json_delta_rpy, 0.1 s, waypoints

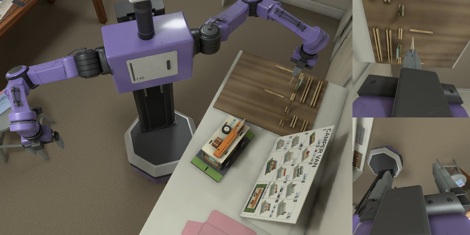R 329 -460 231, 0 0 -100, 0 -100 0, 94. L 215 615 194, -2 -5 -100, -71 -71 4, 0. Base. Camera 918 -74 1298, -48 10 -87, 24 97 -3

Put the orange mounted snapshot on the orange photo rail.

{"right": {"position": {"x": 0.5, "y": 0.2, "z": -0.1}, "rotation": {"roll": 0.1, "pitch": 0.0, "yaw": 0.0}}, "left": {"position": {"x": 46.2, "y": -84.8, "z": 24.9}, "rotation": {"roll": -0.6, "pitch": -0.2, "yaw": -0.1}}}
